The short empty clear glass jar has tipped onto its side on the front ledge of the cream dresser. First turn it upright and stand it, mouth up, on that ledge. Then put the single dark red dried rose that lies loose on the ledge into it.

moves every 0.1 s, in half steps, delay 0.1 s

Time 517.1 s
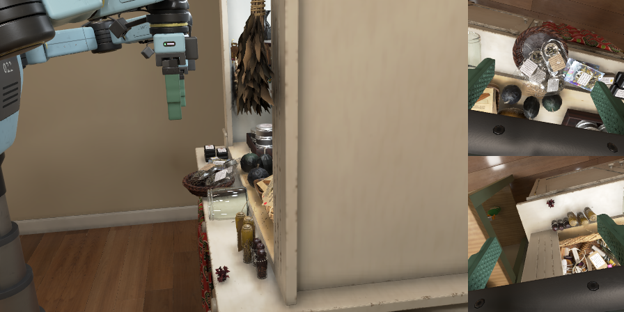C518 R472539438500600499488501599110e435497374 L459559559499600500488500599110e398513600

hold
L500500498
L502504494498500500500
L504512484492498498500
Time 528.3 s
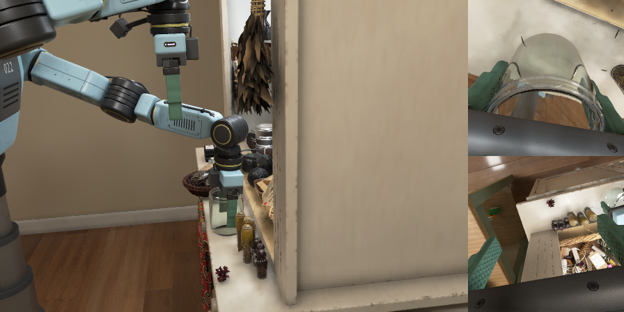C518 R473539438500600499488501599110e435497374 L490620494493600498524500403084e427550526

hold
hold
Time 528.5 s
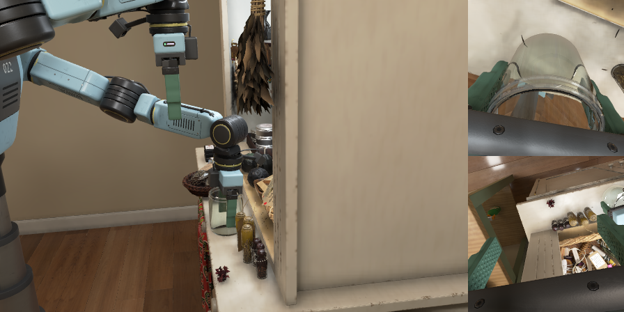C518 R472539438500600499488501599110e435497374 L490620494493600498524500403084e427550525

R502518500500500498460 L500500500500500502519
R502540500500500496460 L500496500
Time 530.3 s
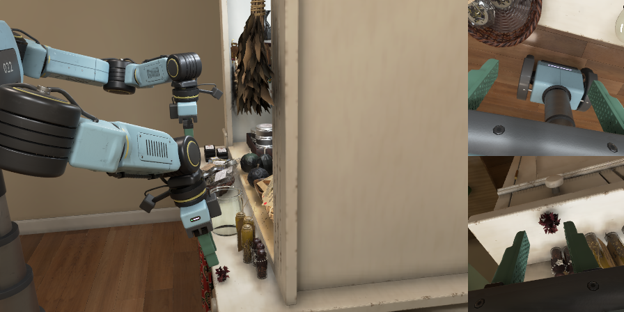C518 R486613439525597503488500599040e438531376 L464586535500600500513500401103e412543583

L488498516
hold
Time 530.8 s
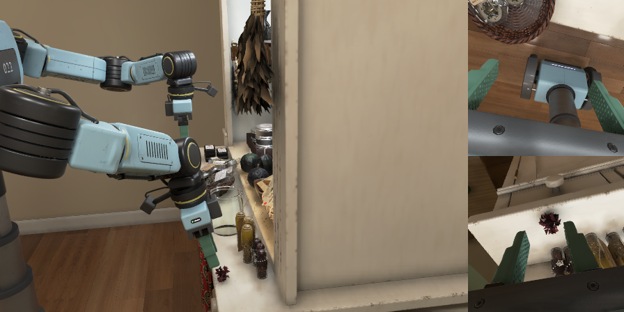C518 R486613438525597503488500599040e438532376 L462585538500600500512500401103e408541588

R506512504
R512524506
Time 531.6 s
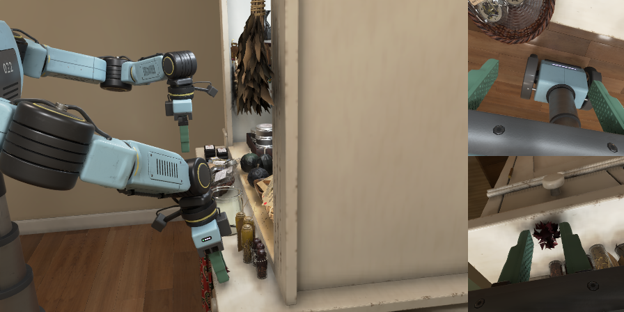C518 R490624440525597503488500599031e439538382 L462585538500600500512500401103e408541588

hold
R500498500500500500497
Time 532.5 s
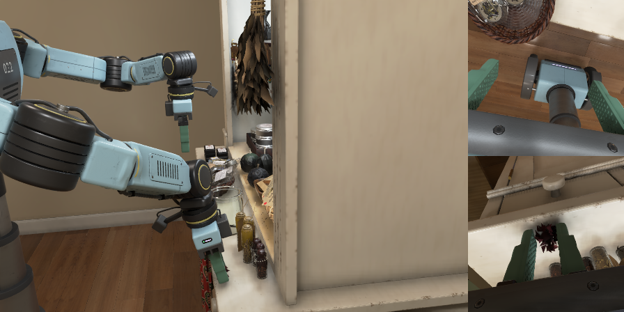C518 R489623440525597503488500599024e439537382 L462585538500600500512500401103e408541588

R489442562500500502508
R489440584500500504500
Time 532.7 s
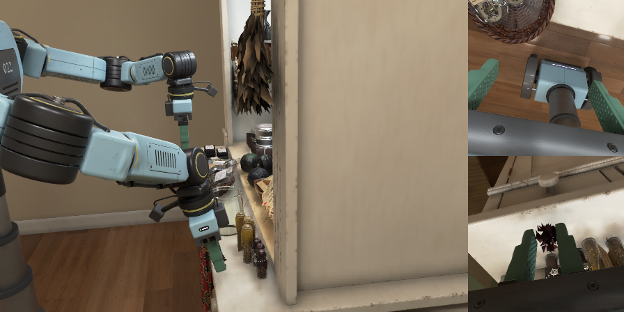C518 R488617443525597503488500599022e440535382 L462585538500600500512500401103e408541588

R489442594500500504508
R491444598498500506500
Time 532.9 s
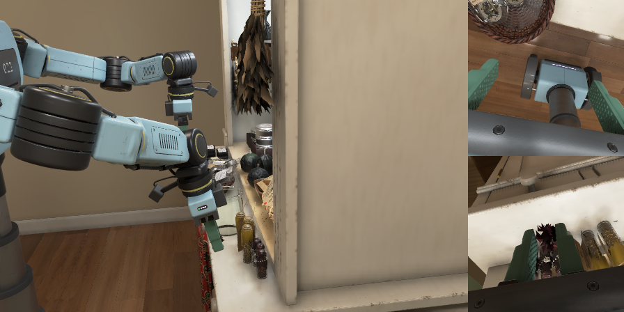C518 R487610452524597503488500599022e443532387 L462585538500600500512500401103e408541588

R493444598
R497452600500500506500
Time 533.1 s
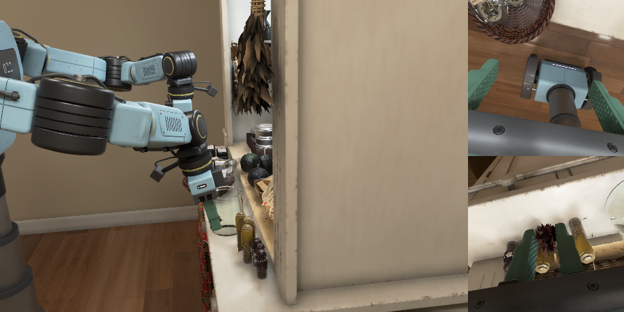C518 R486604462522597503488500599022e445530395 L462585538500600500512500401103e408541588

R505460602500500510500
R515478598498500514500
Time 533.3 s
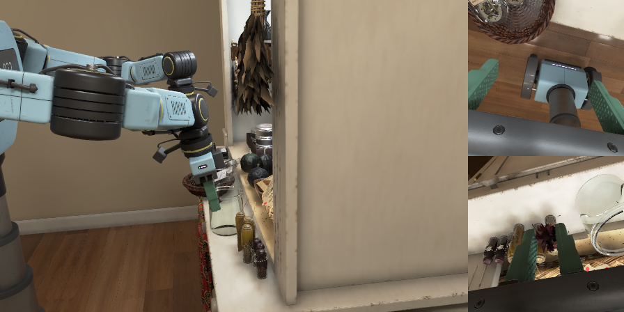C518 R486599473520598502488500599022e447528404 L462585538500600500512500401103e408541588

R523492590498500516500
R521502568498500514500
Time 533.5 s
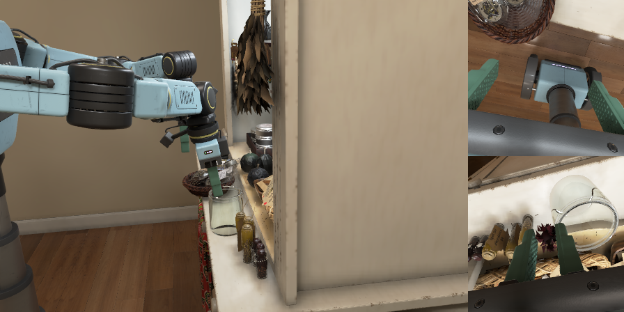C518 R487596484515599502488500599022e448528416 L462585538500600500512500401103e408541588

R517506542498500510500
R510504516
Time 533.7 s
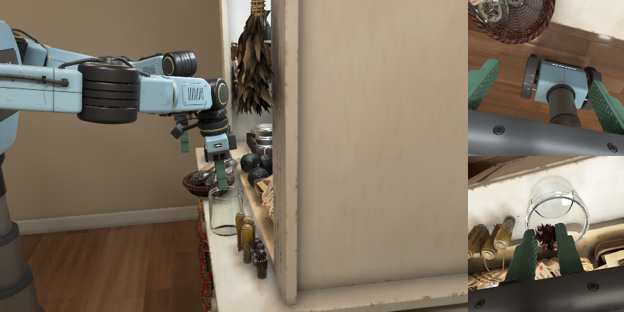C518 R490596492509600501488500599022e447529428 L462585538500600500512500401103e408541588

R506500504
hold
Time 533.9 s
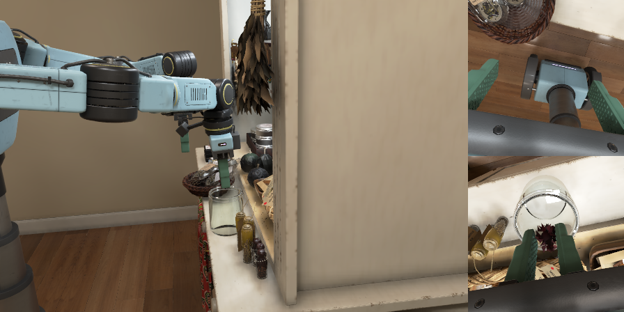C518 R491596494506600501488500599022e446530433 L462585538500600500512500401103e408541588

hold
R498514500
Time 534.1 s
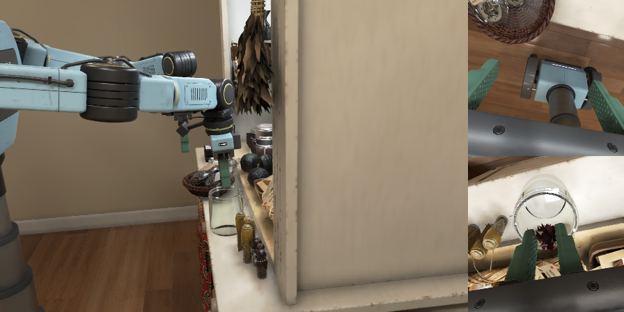C518 R491596494507600501488500599022e446530433 L462585538500600500512500401103e408541588

R496530498
R496546498
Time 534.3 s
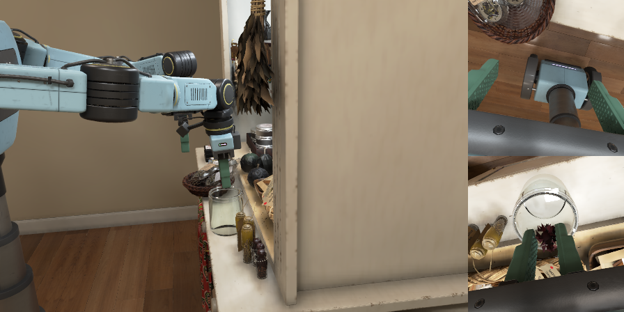C518 R491597495507600501488500599022e446530433 L462585538500600500512500401103e408541588

R500552500
R502556502
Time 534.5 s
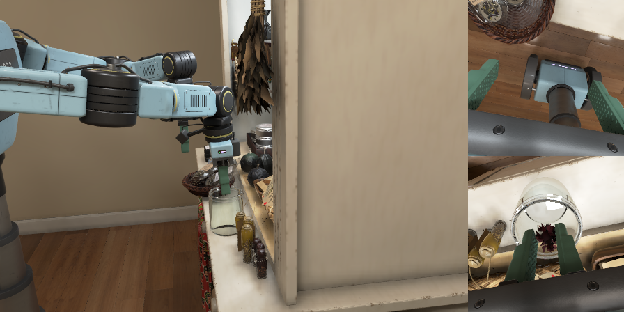C518 R490602494507600501488500599022e445533433 L462585538500600500512500401103e408541588

R502558500
R502556500
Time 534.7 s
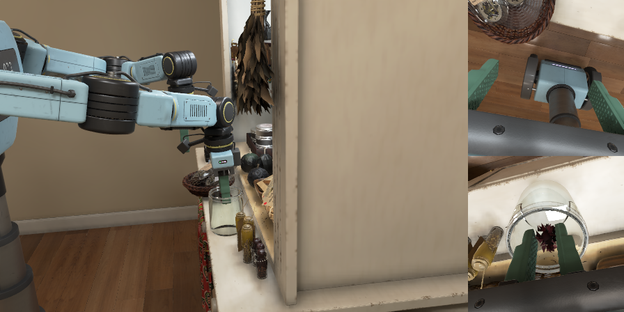C518 R491608494507600501488500599022e444536435 L462585538500600500512500401103e408541588

R504552500
R504542500
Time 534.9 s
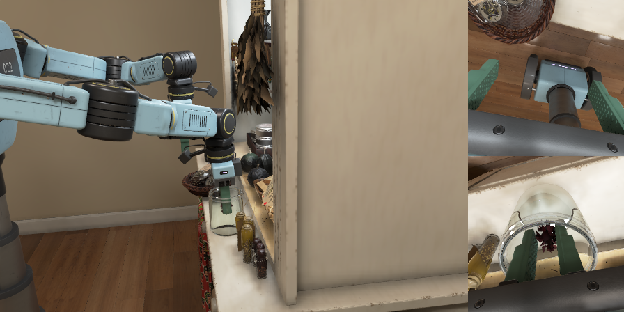C518 R491614494507600501488500599022e442539437 L462585538500600500512500401103e408541588

R502530502
R500516500
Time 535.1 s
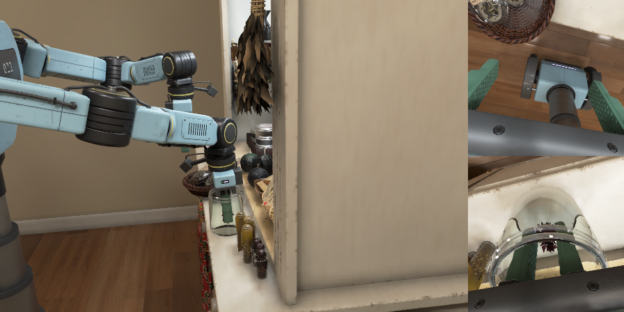C518 R491619494507600501488500599022e441542440 L462585538500600500512500401103e408541588

R500506500
hold
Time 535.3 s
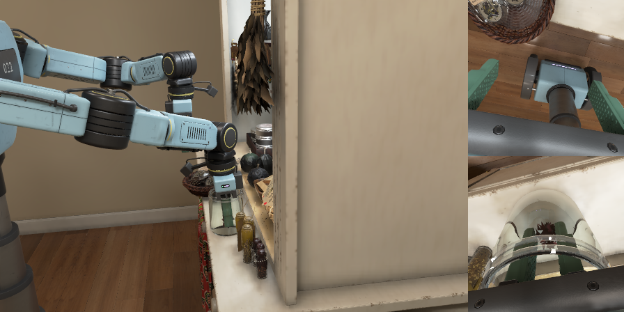C518 R491621495507600501488500599022e440543441 L462585538500600500512500401103e408541588

hold
R500500500500500500510
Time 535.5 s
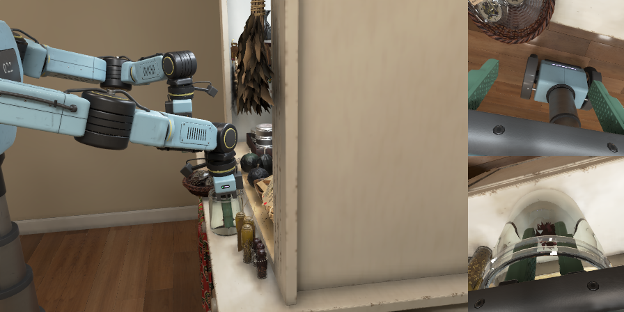C518 R492621494507600501488500599022e440543441 L462585538500600500512500401103e408541588

R500500500500500500507
hold
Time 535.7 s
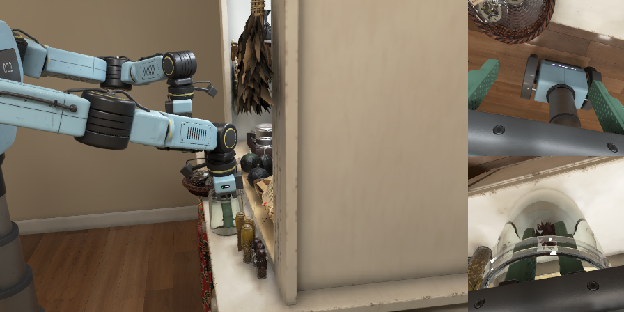C518 R492621494507600501488500599022e440543441 L462585538500600500512500401103e408541588

hold
R500496500
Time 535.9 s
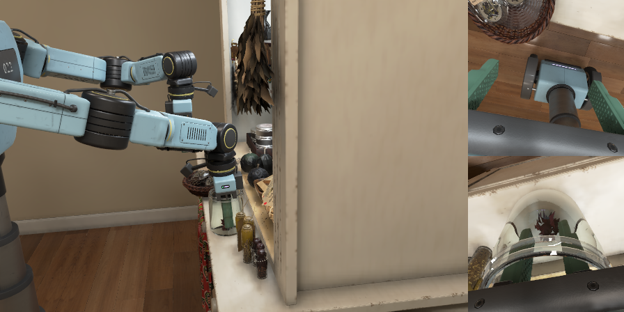C518 R492621494507600501488500599029e440543441 L462585538500600500512500401103e408541588

R498484500
R498466500
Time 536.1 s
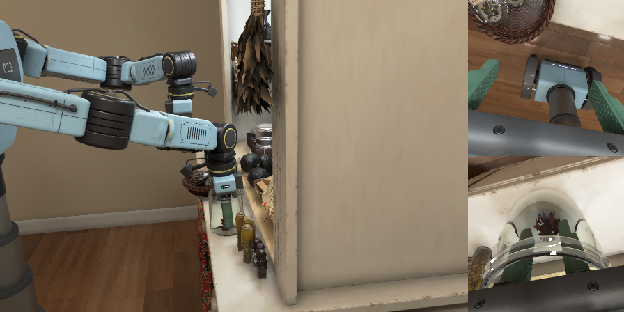C518 R492621495507600501488500599029e440543441 L462585538500600500512500401103e408541588

R496442500
R496422498
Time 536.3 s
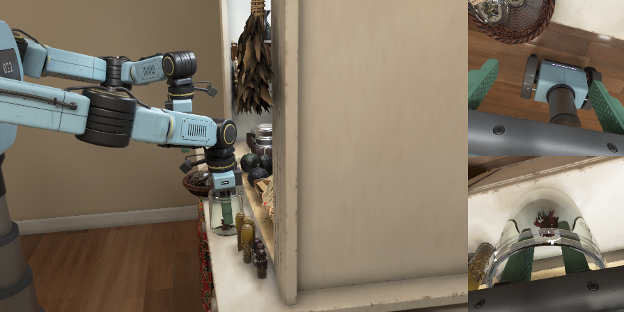C518 R491618495507600501488500599029e441541439 L462585538500600500512500401103e408541588

R494410498
R492406498
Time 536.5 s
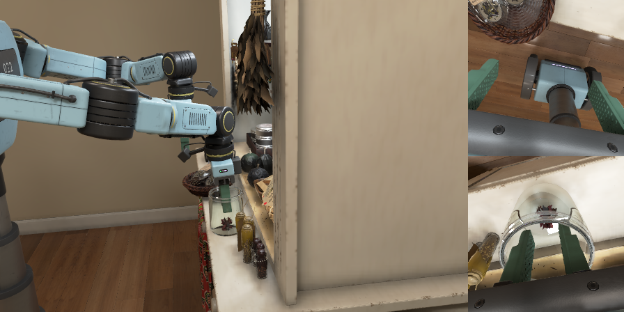C518 R491609494507600501488500599029e444537435 L462585538500600500512500401103e408541588

R476410490
R458420479500500502540
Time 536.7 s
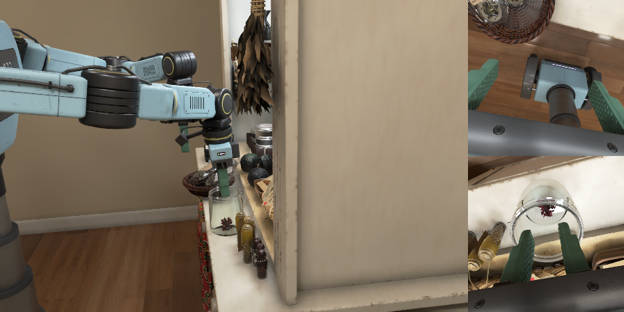C518 R490599494507600501488500599029e446531432 L462585538500600500512500401103e408541588

R437440465500500502540
R425458457500500502540
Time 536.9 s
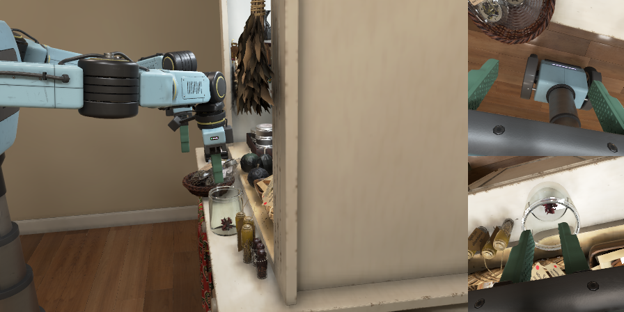C518 R486590492507600501488500599029e448526425 L462585538500600500512500401103e408541588

R425472457500500500540
R431478463500500502540
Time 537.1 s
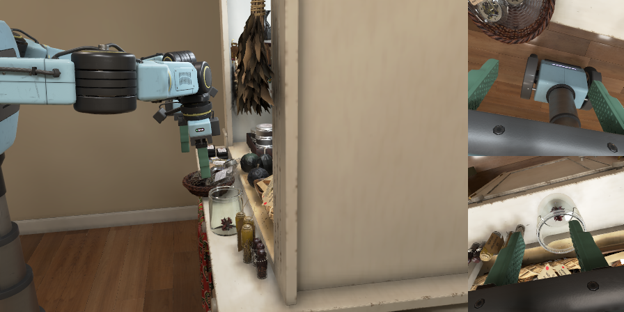C518 R478585488507600501488500599058e449523417 L462585538500600500512500401103e408541588

R450484473500500502537
R468490482
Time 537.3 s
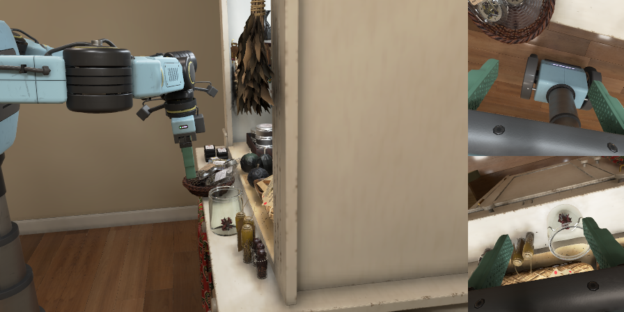C518 R470583484508600501488500599087e449521410 L462585538500600500512500401103e408541588

R484498492
hold
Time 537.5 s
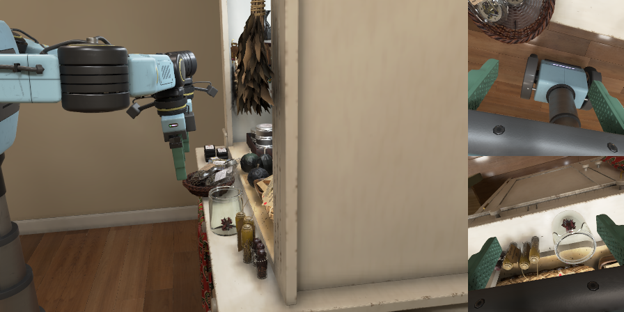C518 R466581482508600501488500599110e449520407 L462585538500600500512500401103e408541588

hold
hold
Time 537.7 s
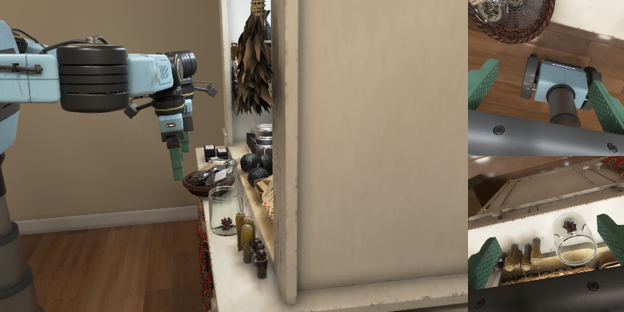C518 R466581481507600501488500599110e448520407 L462585538500600500512500401103e408541588

R500500500
hold
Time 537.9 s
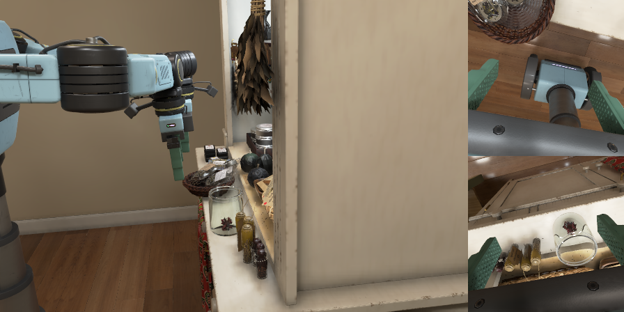C518 R466582481507600501488500599110e449520407 L462585538500600500512500401103e408541588

hold
hold
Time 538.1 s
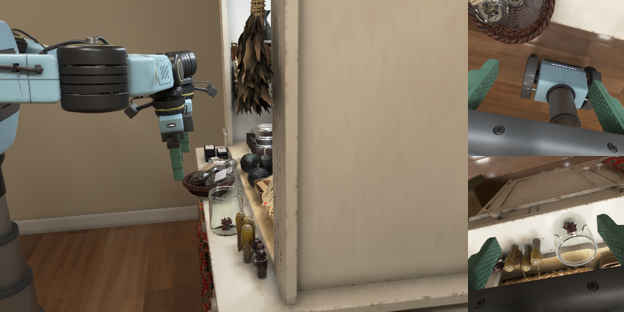C518 R466582481507600501488500599110e448520407 L462585538500600500512500401103e408541588

hold
hold
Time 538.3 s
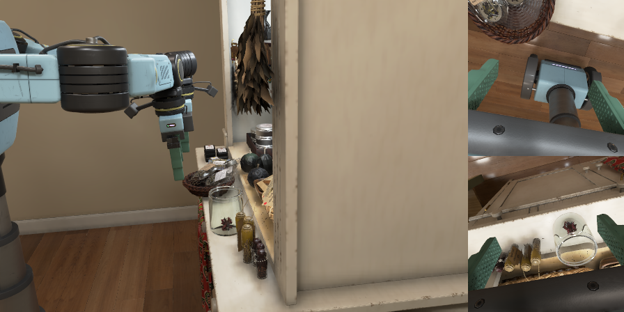C518 R466582481507600501488500599110e449520407 L462585538500600500512500401103e408541588

done
